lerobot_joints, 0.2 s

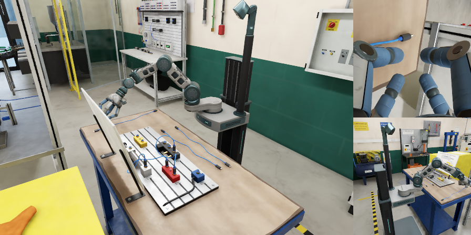R joints 9 25 36 89 -34 13 18, 797 -185 89, 74 16 -65, 60 -58 55, 39, tips 0 -29 157, 29 0 157, 0 29 157, -30 0 158. Torso joints 537. Base. Camera 1053 1200 706, -45 -78 -43, -87 50 -1
{"j1.pos": 8.5, "j2.pos": 25.0, "j3.pos": 36.1, "j4.pos": 89.3, "j5.pos": -33.8, "j6.pos": 12.8, "j7.pos": 18.4, "grip.pos": 24, "thumb_x.pos": 0.0, "thumb_y.pos": -29.1, "thumb_z.pos": 157.2, "index_x.pos": 29.0, "index_y.pos": 0.0, "index_z.pos": 157.2, "middle_x.pos": 0.0, "middle_y.pos": 28.9, "middle_z.pos": 157.4, "ring_x.pos": -29.6, "ring_y.pos": 0.0, "ring_z.pos": 157.5, "t1.pos": 536.5, "forward.pos": 0.0, "left.pos": 0.0, "turn_left.pos": 0.0}

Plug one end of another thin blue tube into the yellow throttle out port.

{"j1.pos": 8.5, "j2.pos": 25.1, "j3.pos": 36.6, "j4.pos": 89.4, "j5.pos": -33.8, "j6.pos": 12.0, "j7.pos": 19.8, "grip.pos": 25, "thumb_x.pos": 0.0, "thumb_y.pos": -29.3, "thumb_z.pos": 157.3, "index_x.pos": 29.1, "index_y.pos": 0.0, "index_z.pos": 157.5, "middle_x.pos": 0.0, "middle_y.pos": 29.2, "middle_z.pos": 157.5, "ring_x.pos": -29.9, "ring_y.pos": 0.0, "ring_z.pos": 157.8, "t1.pos": 536.5, "forward.pos": 0.0, "left.pos": 0.0, "turn_left.pos": 0.0}
